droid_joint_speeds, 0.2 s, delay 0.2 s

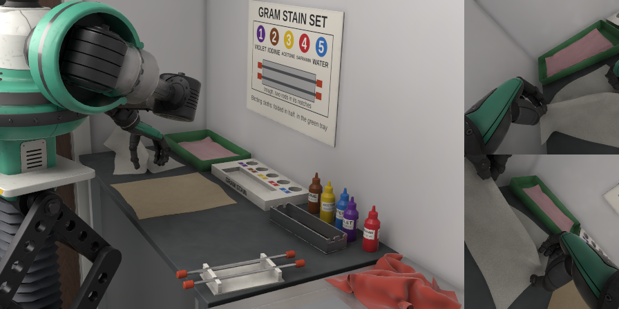R joints 68 -10 -97 71 -149 84 -82, 444 173 876, 1 -1 -100, 99 -14 1, 49, tips 15 15 124, 21 79 125, 3 79 125, -13 80 121, -28 81 110. L joints 7 44 -1 111 40 -68 12, 497 331 950, 7 -2 -100, -99 8 -7, 0, tips 17 -48 121, 22 -58 126, 5 -54 124, -12 -51 122, -28 -53 109. Torso joints 334. Base. Camera -574 -1107 1422, 70 65 -31, 69 -73 1

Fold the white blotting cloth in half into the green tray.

[-0.08, 0.00, 0.07, -0.03, -0.10, 0.01, -0.06, 0.48, 0.000, 0.000, 0.000, 0.000, 0.000, 0.000, 0.000, 0.000, 0.000, 0.000, 0.000, 0.000, 0.000, 0.000, 0.000, 0.00, -0.02, -0.02, -0.02, -0.02, 0.03, 0.00, 1.00, 0.000, 0.000, 0.000, 0.000, 0.000, 0.000, 0.000, 0.000, 0.000, 0.000, 0.000, 0.000, 0.000, 0.000, 0.000, -0.003, 0.000, 0.000, 0.00]
